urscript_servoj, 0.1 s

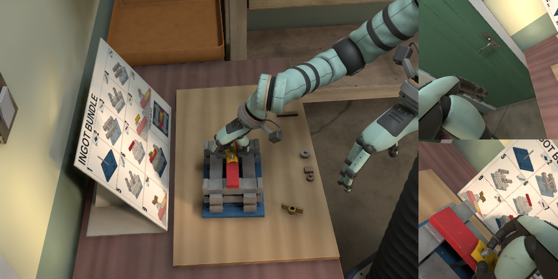R joints 17 32 -5 97 41 -98 72, 493 -375 113, -4 3 -100, 86 -50 -5, 11, tips 14 22 91, 15 54 91, 5 38 54. L joints 120 35 -94 99 105 -85 118, 468 -35 403, 0 0 -100, -100 0 0, 81, tips 13 10 103, 18 -89 104, 3 -90 105. Torso joints 351. Base. Camera 885 228 962, -33 -59 -74, -84 54 -5
servoj([0.2988, 0.5575, -0.0893, 1.6908, 0.7210, -1.7072, 1.2519]) # right
rq_move(220) # right
set_thumb([0.014, 0.022, 0.091]) # right
set_index([0.015, 0.054, 0.091]) # right
set_middle([0.005, 0.038, 0.054]) # right
servoj([2.0898, 0.6069, -1.6386, 1.7324, 1.8400, -1.4828, 2.0547]) # left
rq_move(0) # left
set_thumb([0.013, 0.010, 0.103]) # left
set_index([0.018, -0.089, 0.104]) # left
set_middle([0.003, -0.090, 0.105]) # left
set_torso([0.351])
set_base([0.000, 0.000, 0.0000])

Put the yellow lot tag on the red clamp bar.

servoj([0.2992, 0.5576, -0.0892, 1.6885, 0.7211, -1.7051, 1.2512]) # right
rq_move(232) # right
set_thumb([0.015, 0.024, 0.089]) # right
set_index([0.015, 0.050, 0.090]) # right
servoj([2.0895, 0.6061, -1.6386, 1.7312, 1.8400, -1.4828, 2.0540]) # left
set_base([0.000, 0.000, 0.0003])
